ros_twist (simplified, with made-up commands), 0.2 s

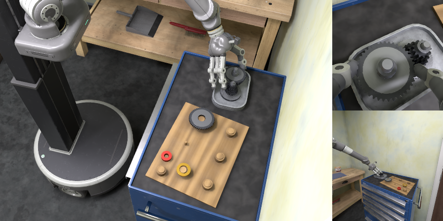R 782 93 69, 55 -36 -75, -53 -85 2, 83, tips 0 -56 176, 30 95 176, 0 50 178, -30 95 176. Base. Camera 739 -867 1210, -13 52 -84, 97 25 0

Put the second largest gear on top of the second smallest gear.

twist: {linear: {x: 0.003, y: 0.000, z: -0.012}, angular: {x: 0.00, y: 0.00, z: 0.00}}
gripper: {position: 0.069}
thumb: {thumb_x: 0.000, thumb_y: -0.103, thumb_z: 0.015}
index: {index_x: 0.000, index_y: 0.000, index_z: 0.000}
middle: {middle_x: 0.000, middle_y: 0.134, middle_z: 0.035}
ring: {ring_x: 0.000, ring_y: 0.000, ring_z: 0.000}
cmd_vel: {linear: {x: 0.000, y: 0.000}, angular: {z: 0.00}}
